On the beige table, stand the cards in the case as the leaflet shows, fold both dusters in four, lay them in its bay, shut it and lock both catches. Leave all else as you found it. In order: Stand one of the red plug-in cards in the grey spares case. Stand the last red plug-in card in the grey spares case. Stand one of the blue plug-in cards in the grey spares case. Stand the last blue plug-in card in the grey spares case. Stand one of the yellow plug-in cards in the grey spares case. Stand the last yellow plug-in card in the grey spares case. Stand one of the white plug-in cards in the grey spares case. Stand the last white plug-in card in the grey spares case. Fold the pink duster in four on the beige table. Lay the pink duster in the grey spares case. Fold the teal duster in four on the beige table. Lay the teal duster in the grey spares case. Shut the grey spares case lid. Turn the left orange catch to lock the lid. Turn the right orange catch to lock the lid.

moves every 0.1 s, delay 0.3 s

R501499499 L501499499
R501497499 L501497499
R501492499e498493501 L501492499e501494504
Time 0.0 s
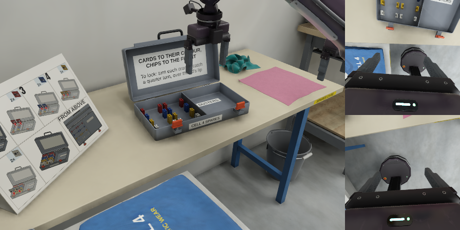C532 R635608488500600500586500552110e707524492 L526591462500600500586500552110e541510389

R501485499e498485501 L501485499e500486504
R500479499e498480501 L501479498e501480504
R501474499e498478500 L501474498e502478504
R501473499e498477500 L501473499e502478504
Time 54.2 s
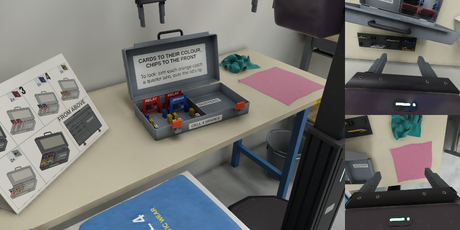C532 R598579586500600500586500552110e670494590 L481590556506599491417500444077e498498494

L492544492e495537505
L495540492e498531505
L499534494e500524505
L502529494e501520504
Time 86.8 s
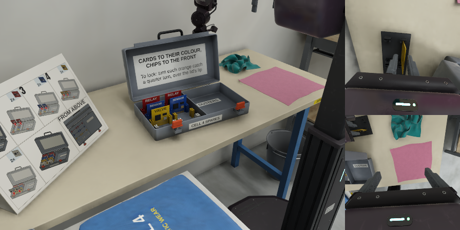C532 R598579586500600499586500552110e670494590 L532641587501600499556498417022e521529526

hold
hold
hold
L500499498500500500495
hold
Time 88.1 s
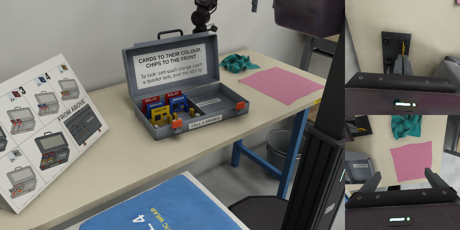C532 R598579586500600499586500552110e670494590 L532641587501600499556498417001e521529526

hold
L500496498
L500491498
L500486498
L500482499
L499477501
L497473503
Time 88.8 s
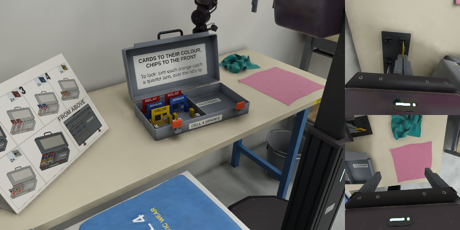C532 R598579586500600499586500552110e670494590 L532639587501600499556498417001e520527525

L496470504
L495466504
L493460501
L492454498
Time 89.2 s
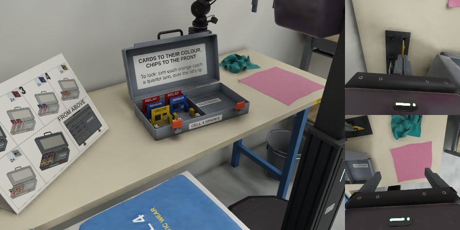C532 R598578586500600500586500552110e670494590 L532629588501600499556498417001e519520524

L491451496
L492451494
L492452494e499472491
L492453494
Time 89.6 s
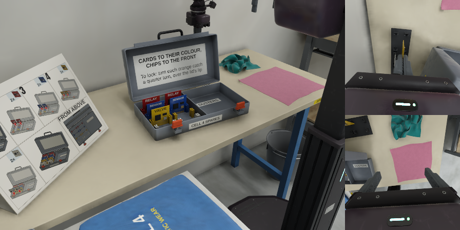C532 R598579586500600499586500552110e670494590 L528610589501600499556498417001e515509521

L493454492
L496458490e502475490
L501465484500501500500e501474487
L505472477500502501500e496479482
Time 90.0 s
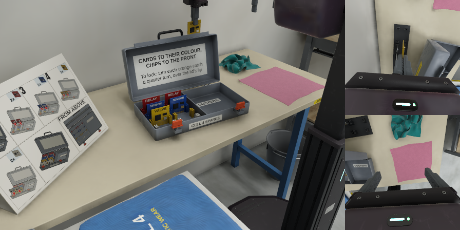C532 R598578586500600499586500552110e670494590 L525589587501600499556498417001e514497515

L511482469500503501500e491485479
L516490463500503500500e491484475
L520496459500503500500e490487474
L522499456500504500500e487494475
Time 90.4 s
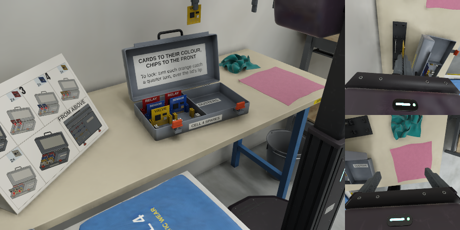C532 R598579586500600499586500552110e670494590 L526575579500600499554499416001e511487506

L521501456500504500500e486499476
L518504458500504500500e487501478
L511510460500503500500e488504480
L504516463500502500500
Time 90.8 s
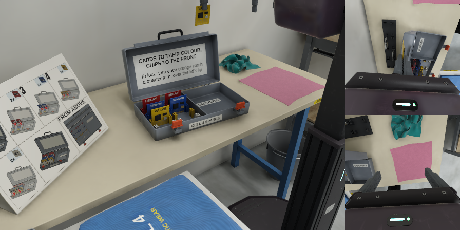C532 R598578586500600499586500552110e670494590 L535573561500600500549500413001e505483493

L497523466
L490528469
L485532471
L482534471
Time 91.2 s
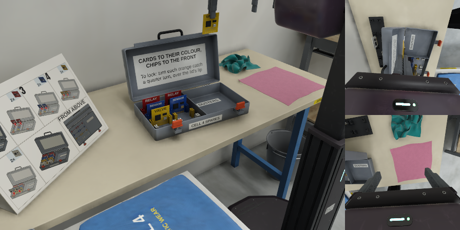C532 R598578586500600499586500552110e670494590 L538579544499600501546501411001e499487484

L481534470
L482533469
L482530468e487532468
L482527466e489536461
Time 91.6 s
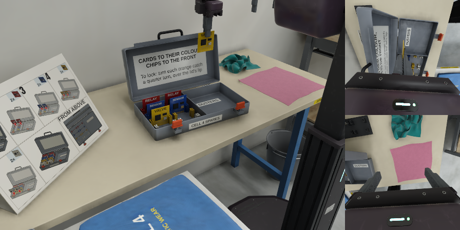C532 R598579586500600499586500552110e670494590 L531594532500600500546500411001e492496474

L481525463e494535453
L481523462e500532450
L482522461e506531449
L483523463e512525451
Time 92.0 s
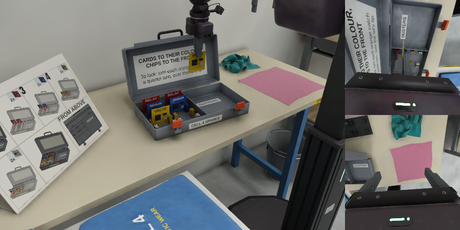C532 R598578586500600499586500552110e670494590 L523607517500600500546500411001e488511455

L486525471e511516466
L491527482e506509484
L496527492e500505500
L500526498e497505509
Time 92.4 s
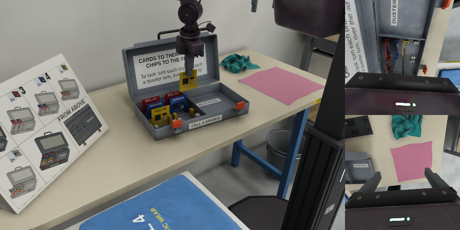C532 R598578586500600500586500552110e670494590 L515618500500600500546500411001e493522435

L501522501
L502516500
L502511499
L501509499
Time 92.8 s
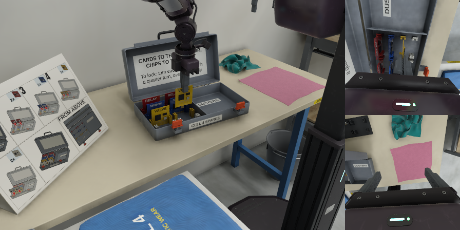C532 R598578586500600500586500552110e670494590 L513630497500600500546500411001e492525436

L501509499
L501509500
L501511500
L502511499
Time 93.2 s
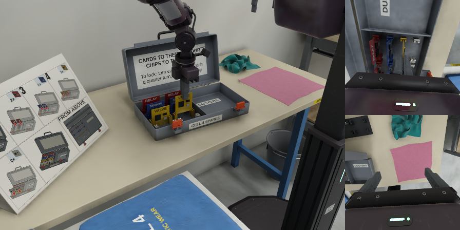C532 R598578586500600500586500552110e670494590 L512636497500600500546500411001e491526439

L502509499
L501507500e499506502
Le500505502
hold
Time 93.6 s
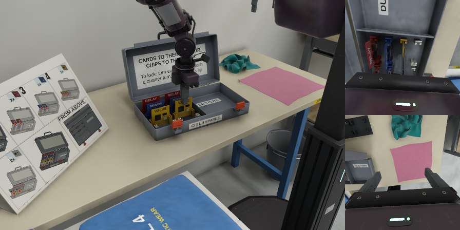C532 R598578586500600500586500552110e670494590 L513641497500600500546500411001e491527441

hold
hold
L501500499500500500521
hold
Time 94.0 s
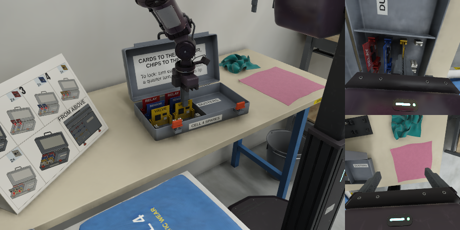C532 R598578586500600500586500552110e670494590 L513642497500600500546500411001e491528441

hold
hold
hold
hold
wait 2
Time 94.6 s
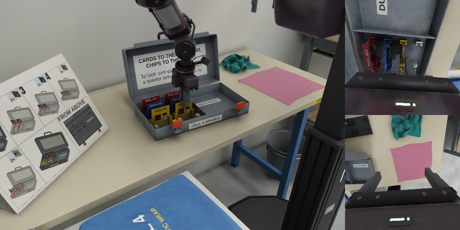C532 R598578586500600500586500552110e670494590 L513643497500600500546500411022e491528441

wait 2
L501493500
L501487500
L502481500
L503476502
L506472513
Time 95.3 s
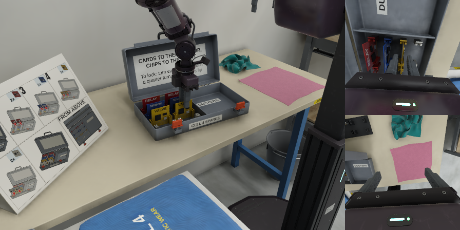C532 R598578586500600500586500552110e670494590 L512641497500600500546500411022e491527440

L510470524
L512469531
L513468533500500500503
L514467533e492490536
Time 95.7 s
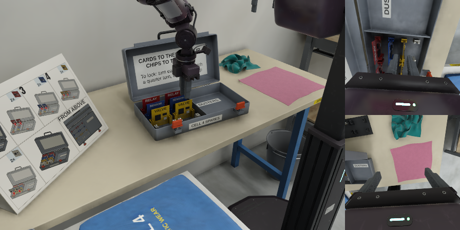C532 R598578586500600500586500552110e670494590 L514630501500600500546500411022e491526441

L513466530e495487538
L512464527e498479535
L512462525500500500503e500470532
L510460523e503464527
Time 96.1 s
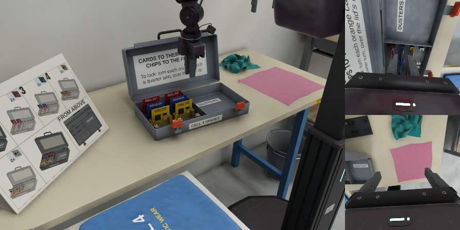C532 R598579586500600499586500552110e670494590 L519615516500600500546500411022e488522456

L509460522e507460524
L508461523e511458523
L506463525e514460523
L502470528e513471523
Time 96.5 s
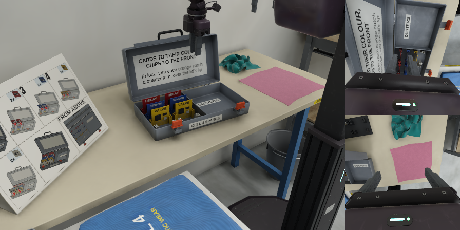C532 R598579586500600500586500552110e670494590 L523598527500600500546500411025e489506467

L497478532500499500500e511483525
L491488537500497500500e510491529
L487494542500497500500e511495533
L486498543500497500500e512499535
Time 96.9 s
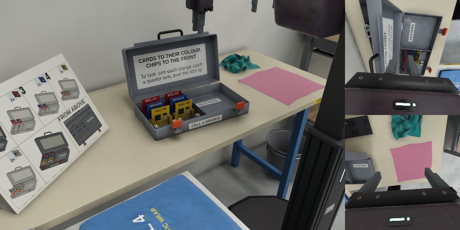C532 R598578586500600500586500552110e670494590 L525584539500600500546500411025e494493477

L486499543501497500500e513501535
L485499544501497500500e516502536
L485501542501497500500e518504537
L486505537501497501500
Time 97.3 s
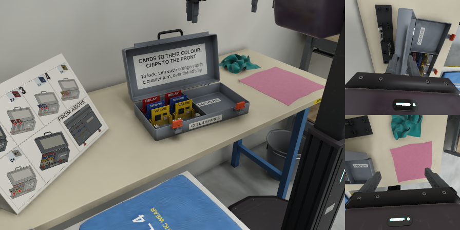C532 R598579586500600500586500552110e670494590 L519582558500600499551500414025e499492491

L488510532501497501500
L490519524500498500500
L492527516
L495536508501499500500
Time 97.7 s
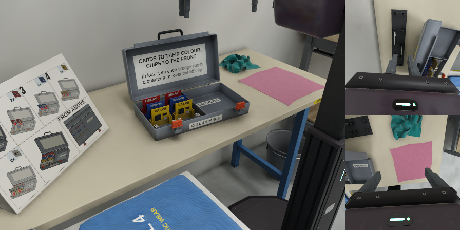C532 R598578586500600500586500552110e670494590 L512583577500600500554500416025e507494506

L496542502
L497545498
L498546497
L498547497
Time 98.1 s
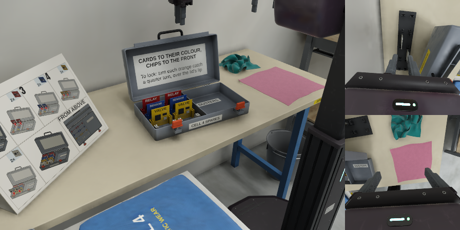C532 R598579586500600499586500552110e670494590 L509597584500600500556500417025e508504512

L498546497
L499540498
L500534499
L500528498e506525508
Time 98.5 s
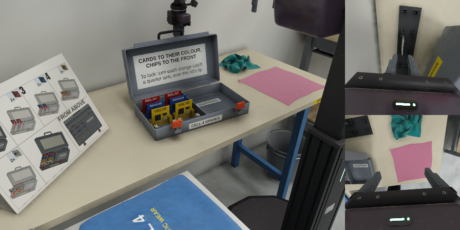C532 R598578586500600500586500552110e670494590 L508618583500600500556500417025e509517515

L501525498e507524506
L501521498
L500517499
L500512499
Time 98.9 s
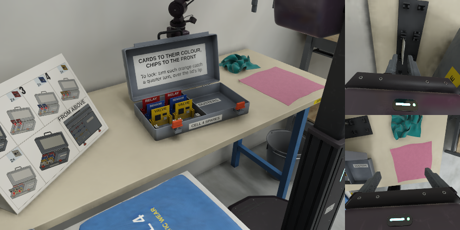C532 R598579586500600500586500552110e670494590 L508633583500600500556500417025e511527518

L501508498
L501504498
hold
hold
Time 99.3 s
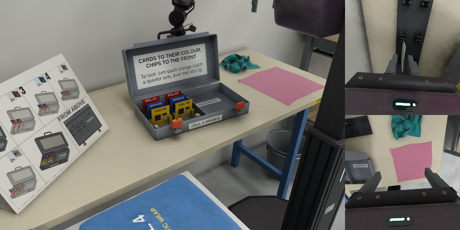C532 R598579586500600500586500552110e670494590 L508641583500600500556500417025e512531519

hold
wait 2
L499499497
hold
hold
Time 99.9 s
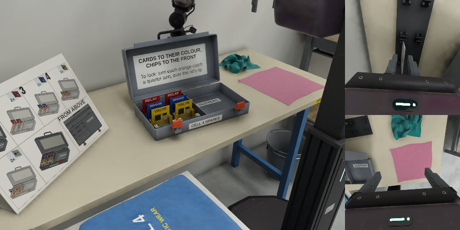C532 R598579586500600499586500552110e670494590 L508641583500600500556500417025e512531519

hold
L501499499500500500495
hold
L501499498
hold
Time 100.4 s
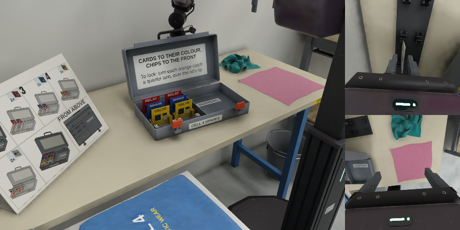C532 R598578586500600500586500552110e670494590 L507641583500600500556500417025e512531518

L500499498500500500495
hold
L500499498500500500495
hold
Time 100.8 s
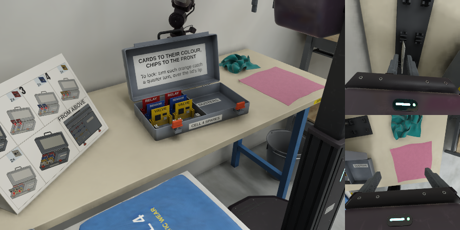C532 R598579586500600499586500552110e670494590 L507641583500600500556500417015e512531518

L501499499500500500497
hold
L501499498500500500497
hold
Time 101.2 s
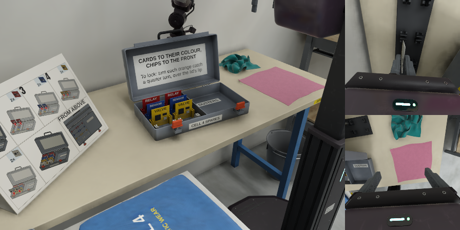C532 R598578586500600500586500552110e670494590 L507641583500600500556500417004e512531519

hold
hold
hold
hold
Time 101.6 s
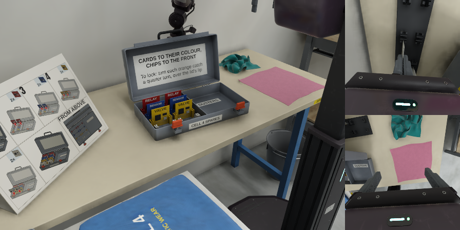C532 R598579586500600499586500552110e670494590 L507641583500600500556500417001e512531519

L501499497
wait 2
L501495497
L501491497
L501486498
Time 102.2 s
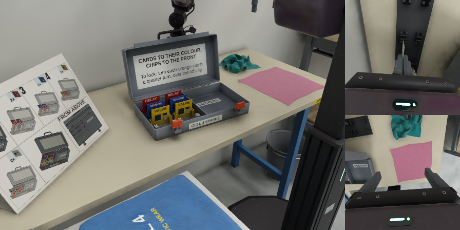C532 R598579586500600499586500552110e670494590 L507641583500600500556500417001e512531518

L501481498
L501472498
L501464498
L501457500
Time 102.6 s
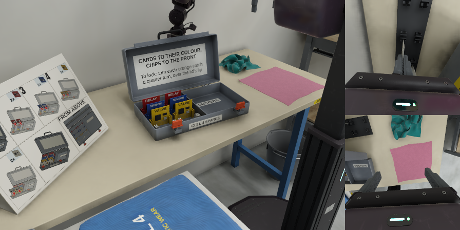C532 R598578586500600499586500552110e670494590 L508636583500600500556500417001e510528517

L501453500e498473497
L502450500e500471497
L502450499
L503450499
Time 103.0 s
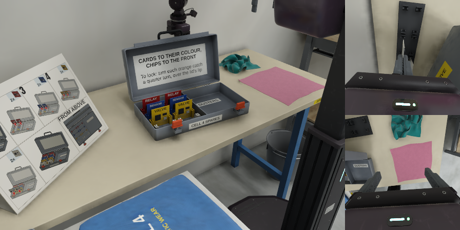C532 R598579586500600499586500552110e670494590 L508618583500600500556500417001e507517514

L503451499
L503452499e507474498
L503453497e510470498
L505457493e508472495
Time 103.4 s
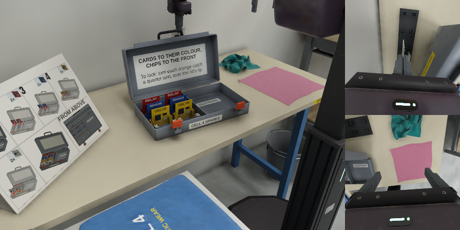C532 R598578586500600499586500552110e670494590 L509596583500600500556500417001e507505511

L509465487e505474490
L512474478500502500500e499478484
L515482470500503500500e494484479
L518490463500503500500e492485474
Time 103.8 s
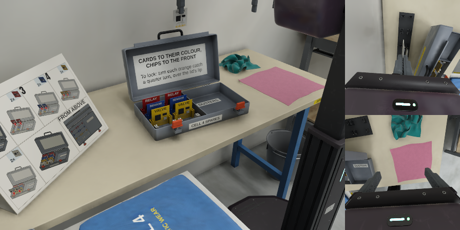C532 R598578586500600499586500552110e670494590 L511577581500600500556500417001e509491506

L521496458500504500500e491488472
L523499456500504500500e489495472
L524500456500503500500e488500474
L521503458499503500500e489502476
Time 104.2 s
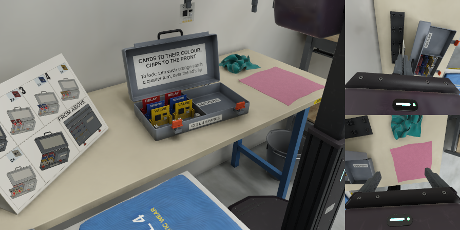C532 R598578586500600499586500552110e670494590 L519572565500600501552501414001e505484493

L518507460499503499500e490504478
L513513463500503499500
L506520466500502500500
L499528469
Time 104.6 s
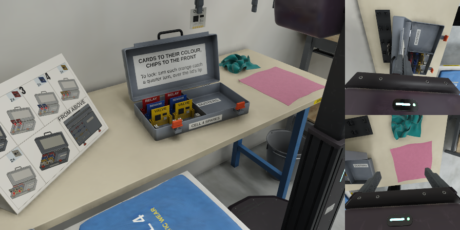C532 R598578586500600499586500552110e670494590 L528574547500600500547501412001e499485481

L494534473
L491539476
L490540476
L489539474
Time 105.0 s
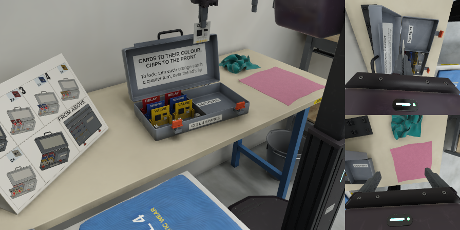C532 R598578586500600500586500552110e670494590 L528586534500600501546501411001e494492472

L490536472e490531478
L491531468e491536469
L492526463e496534463
L493522458e501529453
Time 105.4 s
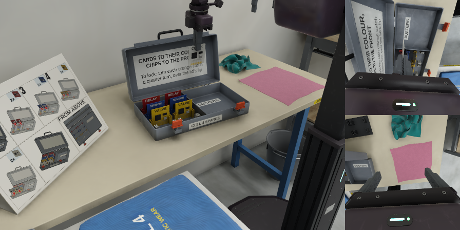C532 R598579586500600499586500552110e670494590 L523604523500600500546500411001e489504464

L493518456e508528447
L494516455e515526443
L495516456e521522445
L496518462e519513458
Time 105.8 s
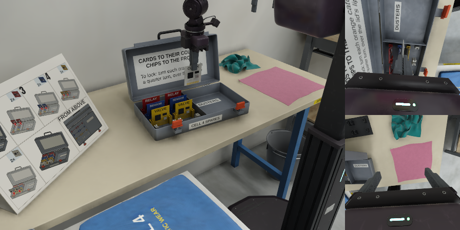C532 R598579586500600500586500552110e670494590 L520614505500600501546500411001e490518443

L497522472e513504475
L498526485e503499495
L500526496
L501521501
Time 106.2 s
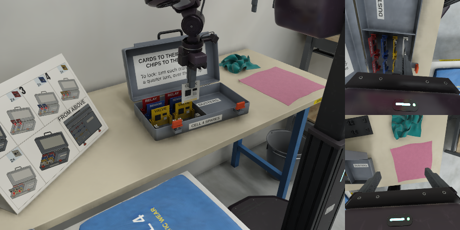C532 R598578586500600500586500552110e670494590 L517623488500600500546500411001e499525423

L501516500
L501512499
L502509499
L502509499
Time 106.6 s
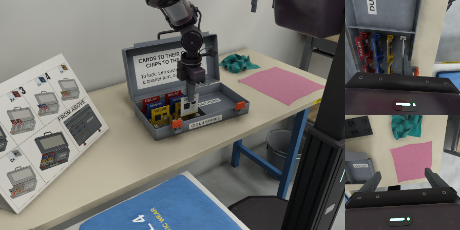C532 R598579586500600499586500552110e670494590 L517633488500600500546500411001e497525426

L501510499
L501512499
L501512499
L501509499
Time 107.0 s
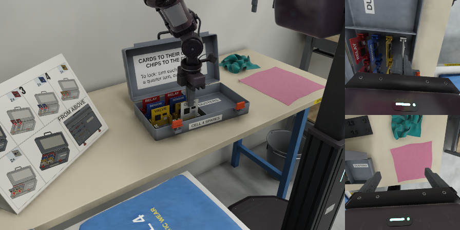C532 R598578586500600500586500552110e670494590 L517638487500600501546501411001e496525429

L501506498
L501503498
hold
hold
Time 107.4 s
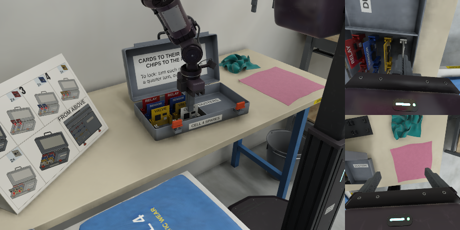C532 R598579586500600500586500552110e670494590 L517642488500600501546501411001e494526432

L501499499499500500521
hold
hold
hold
hold
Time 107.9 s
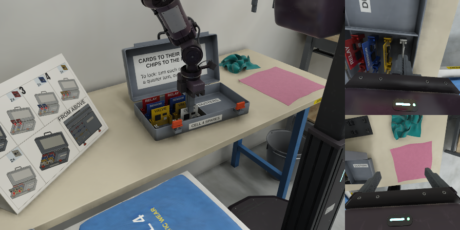C532 R598578586500600500586500552110e670494590 L517642488500600500546500411001e494526432

L501499499
hold
hold
hold
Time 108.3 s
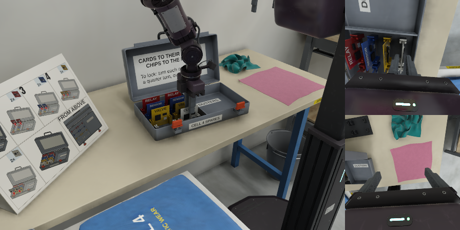C532 R598578586500600500586500552110e670494590 L517642487500600500546500411022e494526432

hold
hold
hold
L502500501
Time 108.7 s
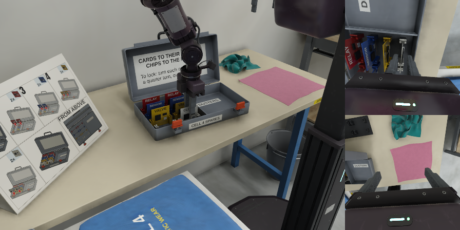C532 R598578586500600500586500552110e670494590 L517642487500600500546500411022e494526432

hold
hold
hold
L501493500
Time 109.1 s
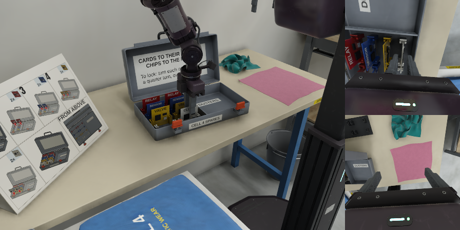C532 R598578586500600500586500552110e670494590 L517643488500600500546500411022e494526433

L501487499
L501481500
L501476503
L500472515
